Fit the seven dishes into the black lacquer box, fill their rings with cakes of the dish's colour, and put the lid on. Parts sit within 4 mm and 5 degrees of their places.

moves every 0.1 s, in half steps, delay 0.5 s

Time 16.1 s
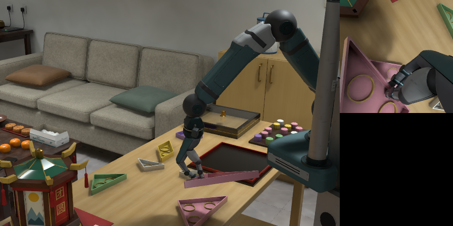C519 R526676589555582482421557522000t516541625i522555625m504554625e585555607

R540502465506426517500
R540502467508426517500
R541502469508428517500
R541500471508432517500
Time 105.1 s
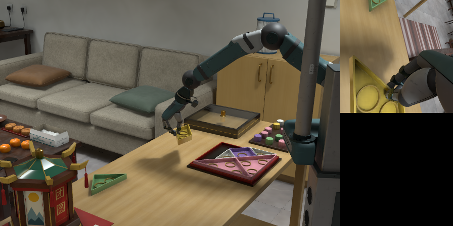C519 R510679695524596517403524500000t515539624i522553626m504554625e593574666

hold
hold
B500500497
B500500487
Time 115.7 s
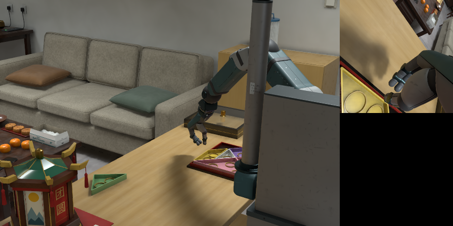C519 R533690700531595501423524560013t515533624i521561626m505561626e577580624

R422506519506488503500
R445504512506492501500
R471500507504496502500
hold
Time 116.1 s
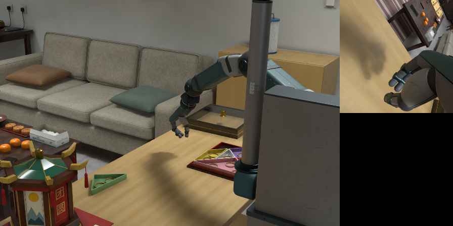C519 R513686708530595508417522552013t515533624i521561626m505561626e569590625

hold
hold
R500500500500500500500 B500500503
B500500513
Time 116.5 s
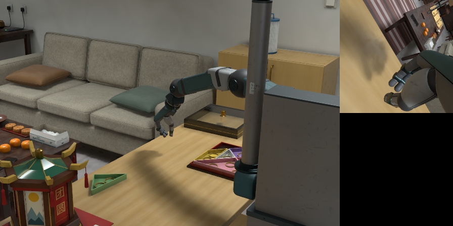C519 R498687712529595513413520546013t515533624i521561626m505561626e562607627

B500500529
R498500496 B500500544
B500500557
R498498498 B500500566
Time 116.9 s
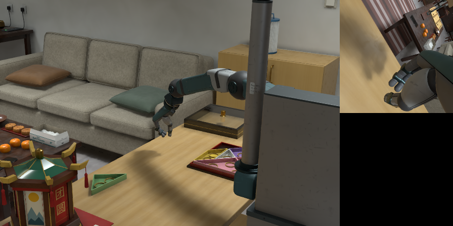C519 R498687712528595514413519546013t515533624i521561626m505561626e562609627

B500500573
R500500498 B500500577
B500500577
B500500574
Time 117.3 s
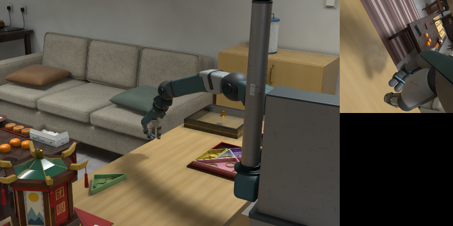C519 R483688701527595516410519538013t515533624i521561626m505561626e556609624

B500500567
B500500557
B500500545
R500500502 B500500531
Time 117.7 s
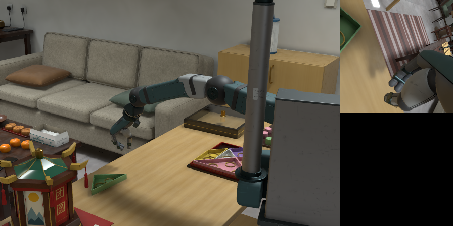C519 R453688673523595521404519518013t515533624i521561626m505561626e542609612

R500500502 B500500516
R502500504
hold
hold
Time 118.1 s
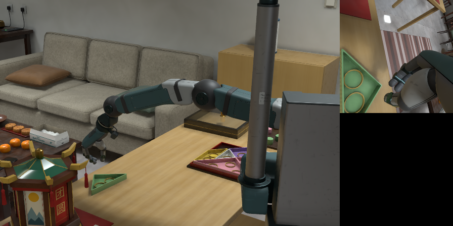C519 R433688643519595525402519500013t515533624i521561626m505561626e530609599

hold
R502512504
R507526507
R507536507
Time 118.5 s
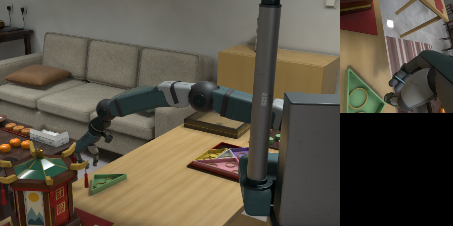C519 R430688636518595526402519496013t515533624i521561626m505561626e528609595

R502534502
R500522500
hold
hold
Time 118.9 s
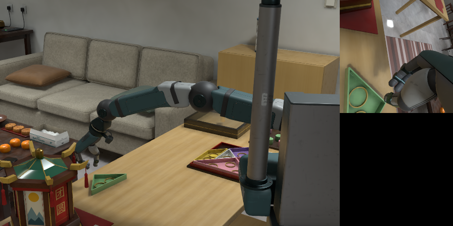C519 R430689637518595526402519496013t515533624i521561626m505561626e528609595

hold
hold
hold
R500498498
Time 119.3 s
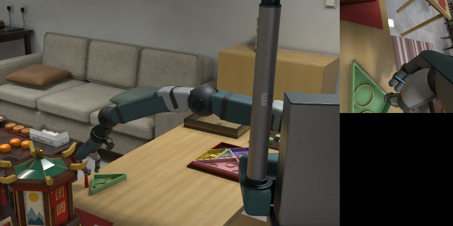C519 R431695638518595526402520497013t515533624i521561626m505561626e527613596

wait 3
R500520502
R500542502
R500554502
R500546502
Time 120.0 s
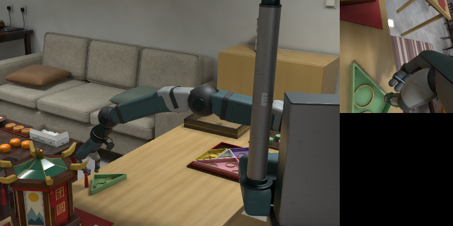C519 R430695637518595526402519497013t515533624i521561626m505561626e527613595

R502528500
hold
R500500500
hold
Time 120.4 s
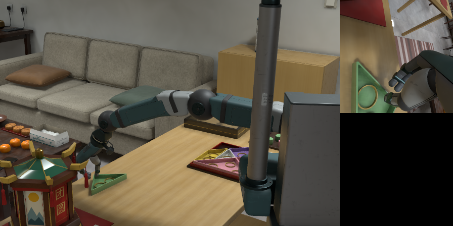C519 R430700638518595526402520497013t515533624i521561626m505561626e527616596

Rt500505500i500494500m500494500
hold
Rt500506500i500493500m500494500
Rt500506499i500493499m500494499
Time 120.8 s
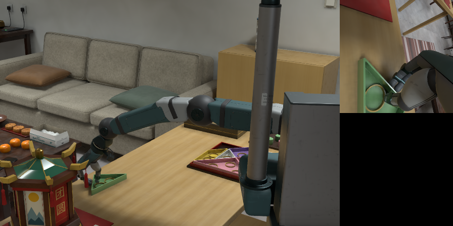C519 R431705638518595526402520497013t515533624i521561626m505561626e527621596

Rt500506499m500499499
Rt500507499i500498499
Rt501505498i500496498m500498499
Rt502512495i500491496m500495498
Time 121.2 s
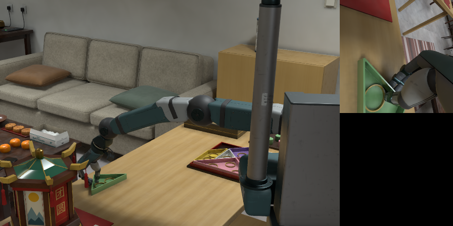C519 R431705638518595526402519497006t515535625i521557626m505556626e527621596

Rt503519492i499486494m500492497
Rt502521491i499485494
R502496500i498486494
R508484497
R513464492i497488495
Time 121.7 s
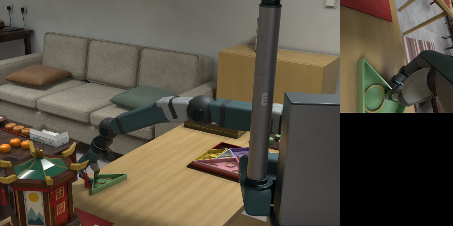C519 R431705638518595526402519497000t515539625i521553625m504554625e527621596

R525438487
R536416478
R548404462
R558402443498498500500
R564412424498496500500
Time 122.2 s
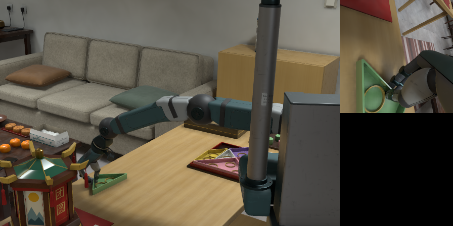C519 R431704637518595526402519497000t515539624i521552625m504552625e527619596

R568428412498494498500
R571448399498492498500
R572462393496492498500
R576478391496492498500
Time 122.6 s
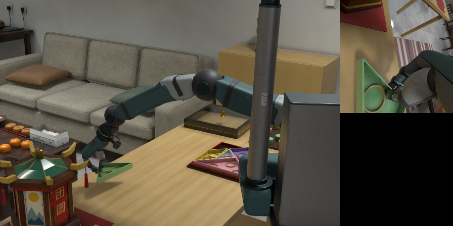C519 R438689633517595526402519496000t515539624i521552625m504552625e531596593

R578488390496492498500
R582496392496490498500
R584500394496490498500
R579506402496490498500
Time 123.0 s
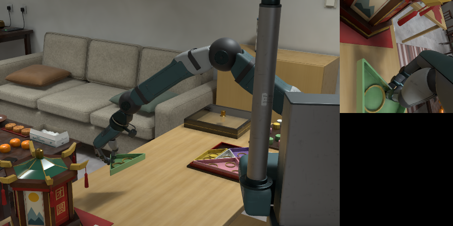C519 R451674616515595526402518492000t515539624i521552625m504552625e542571584

R569510414496492498500
R548516432496494496500
R525520451496496496500
R493526473498496498500
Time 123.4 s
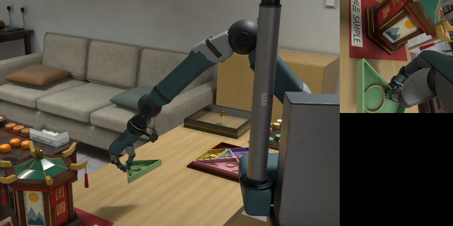C519 R468671594513596525403517486000t515539624i521552625m504552625e554558574

R467528490
R458526499
R462522500
R478512501
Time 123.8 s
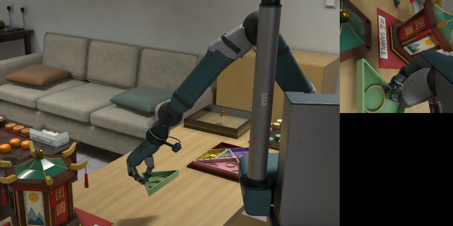C519 R482673577512597523404517479000t515539624i521552625m504552625e562552568

R492504501
hold
hold
hold
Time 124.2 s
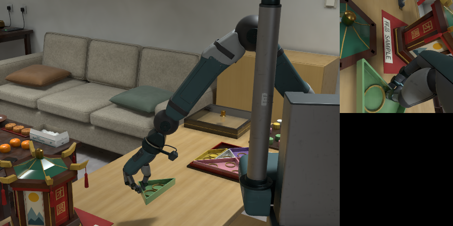C519 R478679574512597522404517478000t515539624i521552625m504552625e556556567

hold
B500500493
Rt502520492i499487494m500493496 B500500480
B500500463
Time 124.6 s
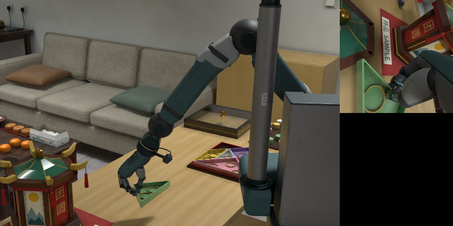C519 R475680574512597522404517478000t515539624i521552625m504552625e553558567

B500500449
R502500502 B500500437
B500500429
R502498504 B500500424
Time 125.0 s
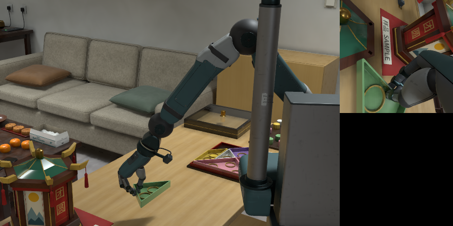C519 R475680575512597522404517478000t515539624i521552625m504552625e553558568

R500498502 B500500423
B500500424
B500500429
B500500437
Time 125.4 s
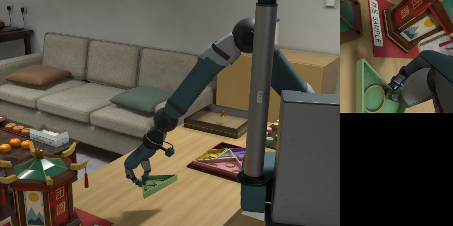C519 R480680592515597521402517491000t514539624i521552625m503552624e556558574

B500500449
B500500462
B500500477
R500498498 B501500490
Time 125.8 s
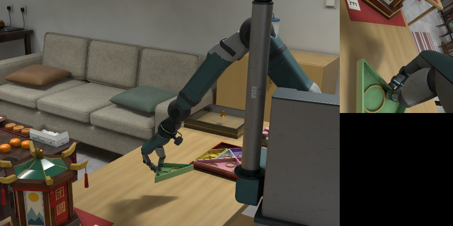C519 R492680618519597517402517512000t514539624i521552625m503552624e563558584

B508500499
B520500501
R502500504 B534500501
B545500500
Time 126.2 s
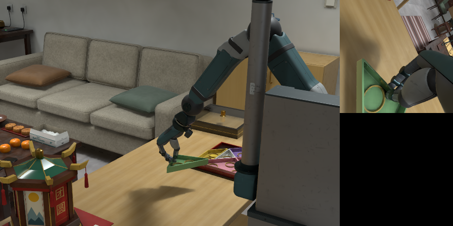C519 R504680634521597514405517527000t514539624i521552625m503552624e569558590

B555500500
B562500500
B566500500
B568500500
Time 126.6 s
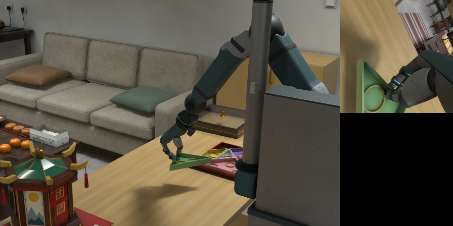C519 R507680638522597514406517529000t515539624i521552625m503552624e572558593

B567500499
B563500499
B557500499
B548500500
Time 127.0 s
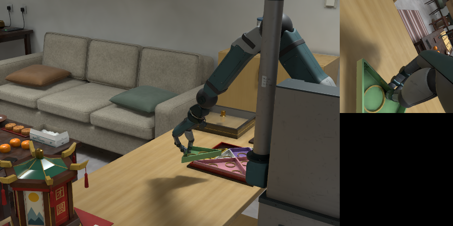C519 R519680656522597513406517529000t514539624i521552625m503552624e584558611

B538500500
B525500500
B512500500
hold
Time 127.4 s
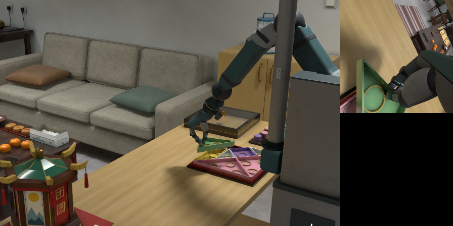C519 R534680679522597513406517529000t514539624i521552625m503552624e599558634

hold
hold
hold
hold
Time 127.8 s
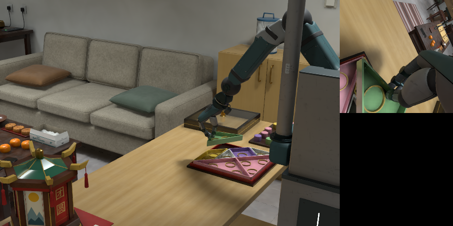C519 R544681693522597513406517529000t514539624i521552625m503552624e608558648

hold
R487498510
R469496524
R444494541500502500500t501520492
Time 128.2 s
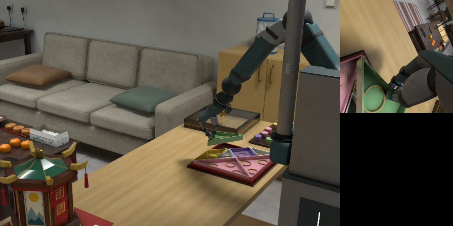C519 R544680693522597513406517529000t514539624i521552625m503552624e608558648

R426492557498504500500
R410490571
R400492578500504502500
R398500578500504502500
